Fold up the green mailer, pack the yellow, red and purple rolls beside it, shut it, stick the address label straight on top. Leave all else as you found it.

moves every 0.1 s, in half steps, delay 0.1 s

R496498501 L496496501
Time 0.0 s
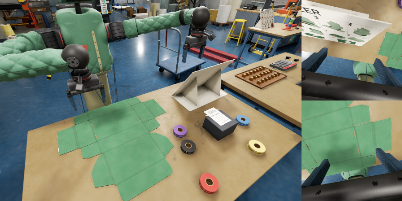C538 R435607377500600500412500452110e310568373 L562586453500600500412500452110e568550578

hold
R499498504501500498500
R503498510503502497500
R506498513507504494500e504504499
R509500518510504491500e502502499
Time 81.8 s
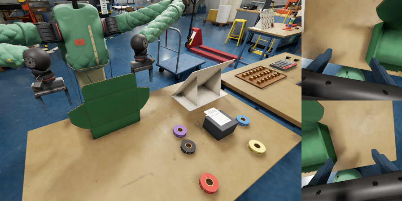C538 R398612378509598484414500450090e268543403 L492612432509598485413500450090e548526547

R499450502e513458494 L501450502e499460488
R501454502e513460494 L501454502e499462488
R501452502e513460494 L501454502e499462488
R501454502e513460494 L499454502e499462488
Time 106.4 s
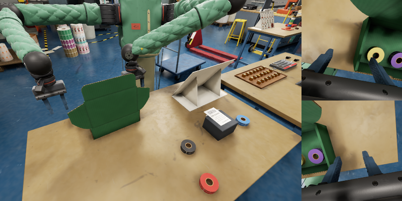C538 R399616377509598485414500450050e315535481 L484622424507599488414500449085e589511446

L632496510495500495500e601498548
L633496479495500495505e598500551
L616498440496500495500e576506541
L603496408495498497500e557510532
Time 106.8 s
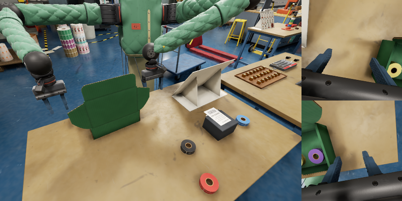C538 R399616377509598485414500450050e315535481 L510622424509598484414500450090e611509457

L587496388495498495500e529514515
L573496384495500495503e511514503
L567498377e500520494
L566498375495500497500e494528487
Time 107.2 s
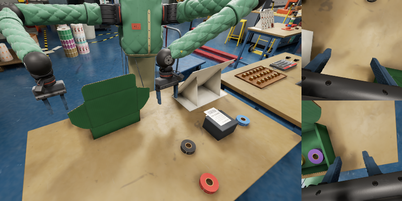C538 R398616377509598485414500450050e315535481 L528622398512598481414501449093e621510463

L564500374493500498500e486530481
L557502373493500498500e476534474
L551504371493500498500e466534468
L546504368493500498503e456542461
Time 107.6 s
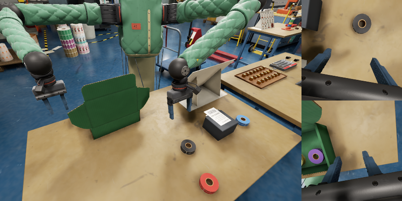C538 R399616377509598485414500450050e315535481 L539622375513597479414500449093e620513461

L543504365493500496500e448546457
L541508366495500495505e441554454
L539508366493500498500e431558449
L537512369493500498500e425568449
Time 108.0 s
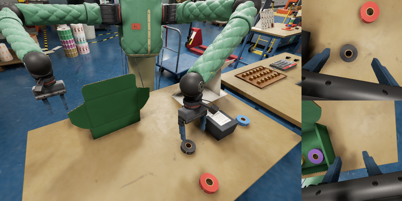C538 R399616377509598485414500450050e315535481 L548624347515596476414501449098e613520455

L538514371493500498500e416576447
L537520373493500498500e406586448
L531520391493500498500e406584454
L524520416e407576460
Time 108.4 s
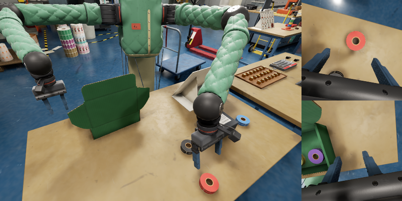C538 R399617377509598485414500450050e315535482 L556629318517595473414500449098e596535445

L512508455495502497500e436558473
L504500486e463538486
Le472524489
hold
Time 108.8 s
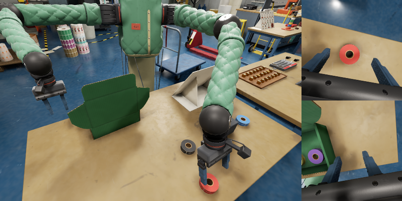C538 R399616377509598485414500450050e315535482 L558630312517594471414500450098e591538443

hold
L498532501
L499568502500498500500
L499590504
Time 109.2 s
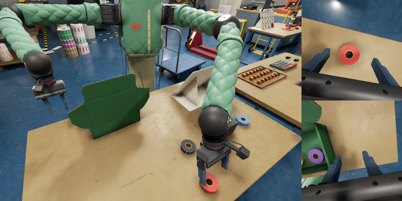C538 R398616377509598485414500450050e315535482 L558637312518594471414501449098e589543442

L499580504
L500558506498500501500e459562487
L500534506498500501460e462544490
L501512504498500501460
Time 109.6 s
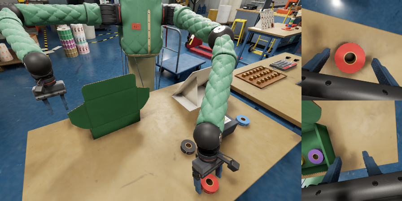C538 R399616376509599485414500450050e315535482 L558650312518594471414500449098e587550441

L501502504500500500460
L502496501500500500460
L501498502500500500490
L501498504500500500490
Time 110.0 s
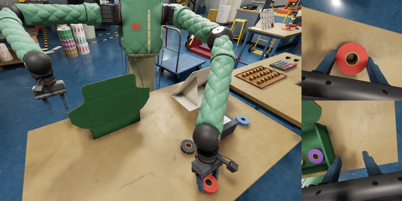C538 R399616377509598485414500450050e315535482 L558651312518594471414500449067e586552441

L501492504500500500490
L501464504
L501430504
Re510506485 L499394517e509452502
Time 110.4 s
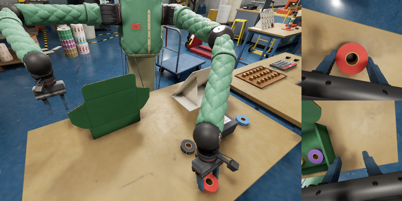C538 R399617376509599485414500450050e315535482 L557647312518594471414500449067e587550441

L492382538e523436508
L482394569e541424520
L473426601e554436528
L467458624e555442532
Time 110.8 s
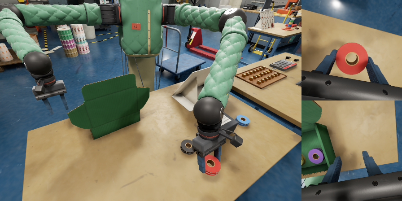C538 R399616377509598485414500450050e315536482 L555627322518594470414500449067e597533445

L466480628e546458529
L465492633e541466528
L463492633e536474525
L461490634e529472523
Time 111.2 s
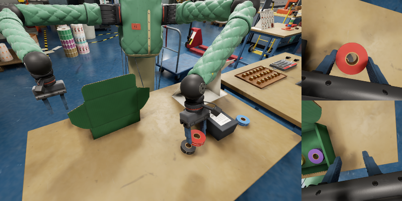C538 R399616377509598485414500450050e315536482 L547623347518594470414500449067e610520454

L460492636e523474521
L457492635e518476518
L453494634e510482512
L450496631e502484506
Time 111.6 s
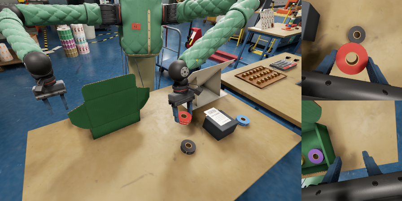C538 R399616377509598485414500450050e315536482 L539621374518594470414500449067e618512460

L446498630e494488500
L443500627e488494493
L440500623e480498487
L435500621e467496480
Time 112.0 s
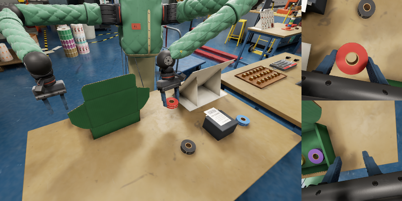C538 R399616377509598485414500450050e315536481 L526621402518594470414500449067e618506462

L428500618e455498473
L413500604e435502460
L397502583e415506449
L384502537e392512441
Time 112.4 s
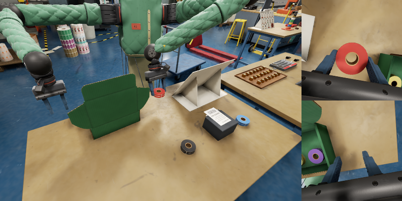C538 R399616377509598485414500450050e315536481 L511621421518594470414500449067e611505458

L376502494e381522440
L381498453e390526448
L390498434e394528455
L397498423e400530462
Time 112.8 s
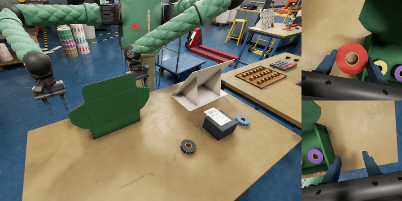C538 R398617376509599485414500450050e315536481 L484622416518594472414501448067e584508446

L393500418e394536464
L398504419e395546468
L398508419e392550471
L414514431e404548477
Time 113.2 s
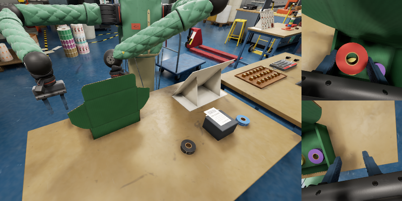C538 R399616377509598485414500450050e315536481 L465623401518594472414501448067e568512441

L433512446
L465506471
L491498490
hold
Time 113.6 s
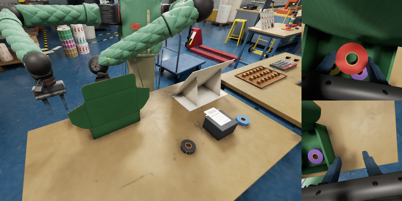C538 R398617376509598485414500450050e315536481 L453626392518594471414501449067e554518438

hold
hold
hold
L504540499
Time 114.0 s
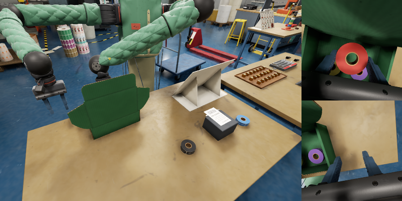C538 R399616377509598485414500450050e315536481 L453625392518594471414500449067e554518438

L508580498e480566487
L508606500e473578487
L504596499498502501500e472572489
L501570504e475556493
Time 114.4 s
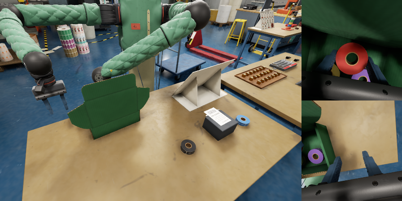C538 R399617377509599485414500450050e315536481 L454645391518594471414501449067e551530436

L501536504e486540496
L501514504e489530497
L503508503500500500515e487524498
hold
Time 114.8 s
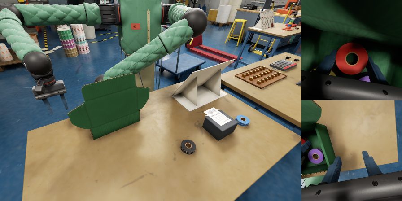C538 R399616377509598485414500450050e315535481 L454650391517594470414500449067e550533435

hold
hold
hold
hold
hold
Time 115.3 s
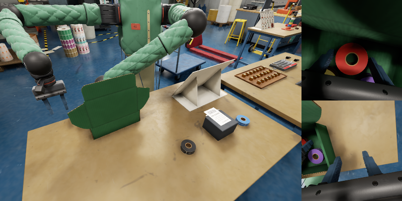C538 R399616377509598485414500450050e315536481 L454651391518594471414500449082e550533435

hold
L501492502
L501466502
R502494501498498501500 L501432502
R505484495498486494500 L502396501e510454505
R509474487496470487500 L505376505500504500496e517438510
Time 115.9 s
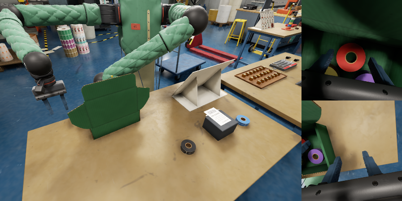C538 R399616376509598485414500449050e315536481 L454645391518594471414500449082e551530436

R513464480495456481500 L523376516502520501500e544432515
R516460477495448476500 L544394529506538500491e572442519
R521456471495442474500 L561406539508556500500e592450524
R523460471494442473500 L569426545508564500495e601464527
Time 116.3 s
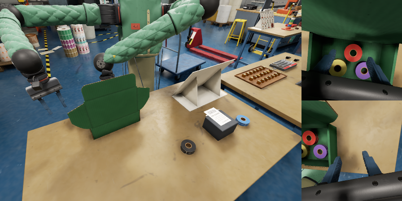C538 R401610372525596487432508427050e314537482 L458621394513594470408501462073e562514440

R523466473492442473500 L571434546508568500500
R523472473492440473500 L572436548508568498495
R527478471492440473500e542526444 L573434550510570497500
R530484473494440473500e550530436 L572434548510570499495
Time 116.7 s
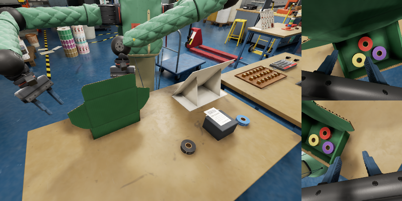C538 R405604366546589498469514406050e317540478 L471607403500596472400502507063e585505447

R532488472494440473500e557534430 L574442539510570499500
R534496474492442473500e566536425 L571456523510568499495
R536502473492442473500 L570474499510568497500e573534529
R536502473493442475500 L568484476508566500497e557540519
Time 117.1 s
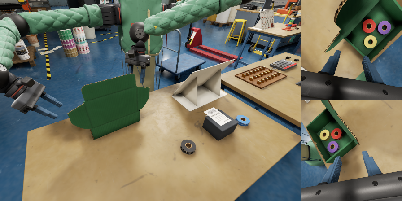C538 R411602360559579517513511402050e326545467 L486596410489598481416501553053e607504457

R531506477496450478500 L556500463508556500500
R524506483495460483500 L545510462506546498500
R512502492497478490500 L524506476504526499500
hold
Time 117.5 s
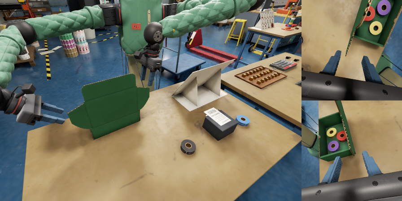C538 R417604354562569537550502413050e340552454 L498595402484598492446498584050e618511461

L502494506500502500500
L502496506
hold
R504498501
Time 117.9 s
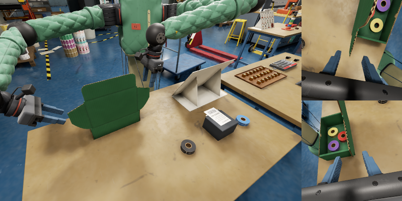C538 R417603354562569538551501414050e341552453 L498595403484598493448497585050e619512461

hold
R502498501
hold
hold
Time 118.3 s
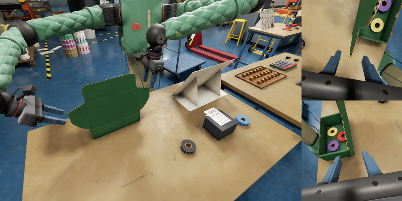C538 R418604354561569538551502414050e341552453 L499596402484598493448497585050e619512461

hold
hold
hold
R518512512 L498520501
